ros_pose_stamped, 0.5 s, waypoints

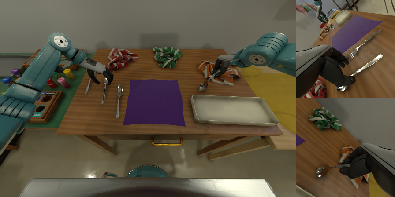R 567 -331 917, 0 -1 -100, 100 -7 0, 0, tips 15 42 123, 21 51 125, 4 48 124. L 561 234 873, -1 -1 -100, -4 100 -1, 40, tips 15 -19 124, 21 -74 126, 4 -74 125. Base. Head 0 55. Camera 165 0 1290, 57 0 -82, 0 -100 0
right_pose: {position: {x: 0.5669, y: -0.3311, z: 0.9165}, orientation: {x: 0.730, y: 0.684, z: -0.003, w: 0.001}}
right_gripper: {position: 0.0000}
right_thumb: {thumb_x: 0.0150, thumb_y: 0.0417, thumb_z: 0.1234}
right_index: {index_x: 0.0209, index_y: 0.0509, index_z: 0.1250}
right_middle: {middle_x: 0.0042, middle_y: 0.0480, middle_z: 0.1242}
left_pose: {position: {x: 0.5614, y: 0.2337, z: 0.8729}, orientation: {x: 0.021, y: -1.000, z: 0.003, w: 0.003}}
left_gripper: {position: 0.0398}
left_thumb: {thumb_x: 0.0150, thumb_y: -0.0195, thumb_z: 0.1245}
left_index: {index_x: 0.0210, index_y: -0.0743, index_z: 0.1256}
left_middle: {middle_x: 0.0042, middle_y: -0.0743, middle_z: 0.1250}
base: {forward: 0.0000, left: 0.0000, turn_left: 0.000}
head: {pan: 0.001, tilt: 0.959}

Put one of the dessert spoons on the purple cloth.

right_pose: {position: {x: 0.5654, y: -0.3618, z: 0.8650}, orientation: {x: 0.730, y: 0.684, z: -0.003, w: 0.001}}
right_thumb: {thumb_x: 0.0160, thumb_y: 0.0475, thumb_z: 0.1215}
right_index: {index_x: 0.0206, index_y: 0.0466, index_z: 0.1234}
right_middle: {middle_x: 0.0047, middle_y: 0.0472, middle_z: 0.1244}
left_gripper: {position: 0.0401}
left_thumb: {thumb_x: 0.0153, thumb_y: -0.0190, thumb_z: 0.1237}
left_index: {index_x: 0.0210, index_y: -0.0741, index_z: 0.1249}
left_middle: {middle_x: 0.0042, middle_y: -0.0745, middle_z: 0.1250}
